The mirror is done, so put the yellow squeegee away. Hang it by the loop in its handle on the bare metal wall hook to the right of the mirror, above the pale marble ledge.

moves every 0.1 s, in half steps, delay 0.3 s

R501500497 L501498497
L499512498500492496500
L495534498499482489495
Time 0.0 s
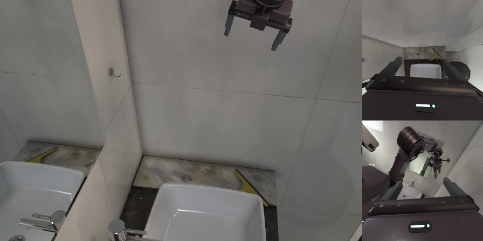C541 R652559396402509483480458588110e754617383 L539591427492590543594521473110e613542367

L491556500497470481500
L491572500494460476492
L495586498493452474500
R500498496 L501594497494446473495e494512531
L506592494495444475500e497512527
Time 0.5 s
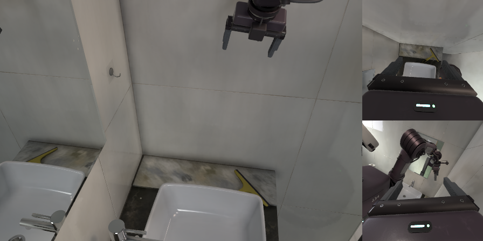C541 R652559396402509483480458588110e754617383 L537603427495592538599508494101e611543372

L513590491494442476495e498514529
L517590490495442478500e503516530
L518590492494442481496e503516530
L518588492493440483500
L521588493494440485495
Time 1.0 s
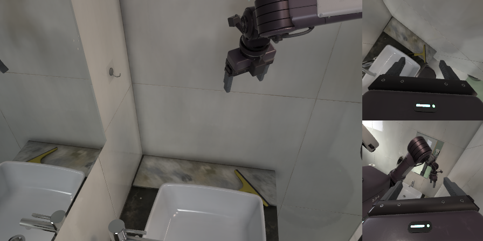C541 R652559396402509483480458588110e754617383 L539629426499595531587485547091e610547380

L522588495495440487500
L522588495494438490495
L520592496495438491500
L520596496494438494496e500530537
L517602498494438494500
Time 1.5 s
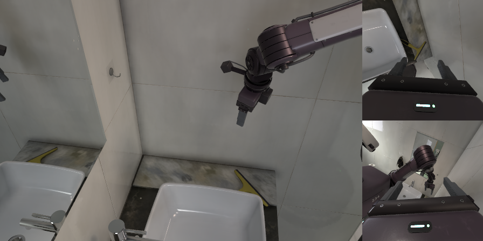C541 R652559396402509483480458588110e754617383 L545655425497597524544480588077e611553388

L512610498494438494495
L506616499494442494500
L500618500495448496495
L494620501495456496500
L488618500495464496496
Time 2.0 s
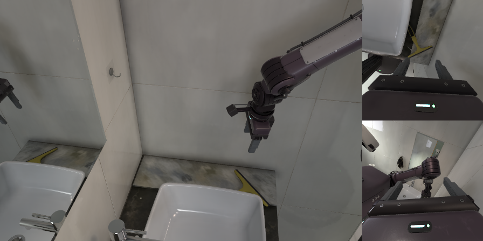C541 R652559396402509483481458588110e754617383 L549685425492599514487485598068e607564402

L486610499496472497500
L486596499497480499495e478592539
L488580500497488499500e505594534
L493562499498492501495e513582523
L496542497e514558513
